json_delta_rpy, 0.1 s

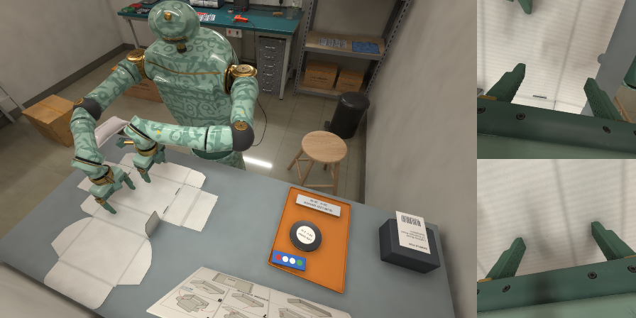R 627 -59 816, 0 10 -99, 100 -1 0, 98. L 511 33 889, -5 -16 -99, -100 1 5, 88. Base. Camera 886 516 1534, -61 -24 -75, -34 94 -3

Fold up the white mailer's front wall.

{"right": {"grip": 0.90}, "left": {"position": {"x": -16.4, "y": -1.1, "z": -3.7}, "rotation": {"roll": 2.2, "pitch": -1.8, "yaw": 0.2}}}
